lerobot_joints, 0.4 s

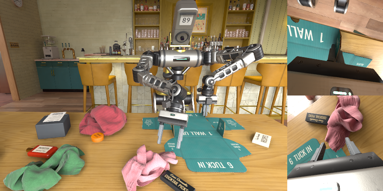R joints 76 17 -84 52 46 -68 69, 680 -194 58, 50 -25 -83, -44 -90 1, 64. L joints 102 29 -127 122 81 -58 89, 324 107 21, 0 0 -100, 7 100 0, 2. Torso joints 328. Base. Camera 1191 -316 402, -96 5 -28, 5 100 0
{"right_j1.pos": 75.6, "right_j2.pos": 17.1, "right_j3.pos": -84.1, "right_j4.pos": 52.2, "right_j5.pos": 46.2, "right_j6.pos": -68.4, "right_j7.pos": 69.1, "right_grip.pos": 58, "left_j1.pos": 101.8, "left_j2.pos": 28.7, "left_j3.pos": -127.3, "left_j4.pos": 122.4, "left_j5.pos": 81.5, "left_j6.pos": -57.7, "left_j7.pos": 89.0, "left_grip.pos": 2, "t1.pos": 328.3, "forward.pos": 0.0, "left.pos": 0.0, "turn_left.pos": 0.0}

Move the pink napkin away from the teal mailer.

{"right_j1.pos": 72.3, "right_j2.pos": 13.9, "right_j3.pos": -84.1, "right_j4.pos": 44.6, "right_j5.pos": 44.7, "right_j6.pos": -62.9, "right_j7.pos": 67.7, "right_grip.pos": 59, "left_j1.pos": 101.8, "left_j2.pos": 28.6, "left_j3.pos": -127.3, "left_j4.pos": 122.4, "left_j5.pos": 81.5, "left_j6.pos": -57.7, "left_j7.pos": 89.1, "left_grip.pos": 0, "t1.pos": 328.4, "forward.pos": 0.0, "left.pos": 0.0, "turn_left.pos": 0.0}
